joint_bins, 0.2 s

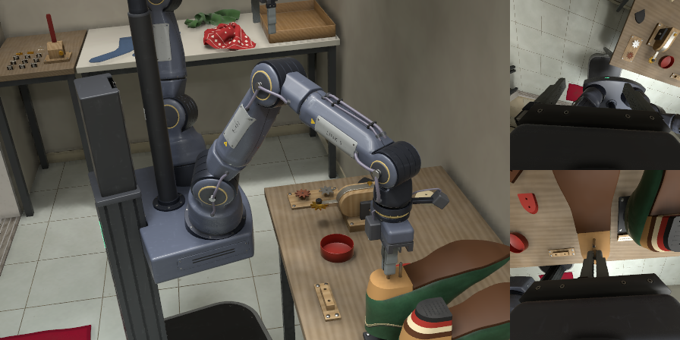R joints 26 21 -51 69 10 78 -59, 266 -649 220, 0 0 -100, -22 -98 0, 4. L joints -32 6 2 69 -18 115 28, 340 163 465, 0 0 -100, 0 -100 0, 110. Torso joints 482. Base. Camera -251 -1455 990, 27 82 -50, 94 -35 -7

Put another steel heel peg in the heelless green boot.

128 128 128 128 128 128 128 52 128 128 128 128 128 128 128 255 128 128 128 128
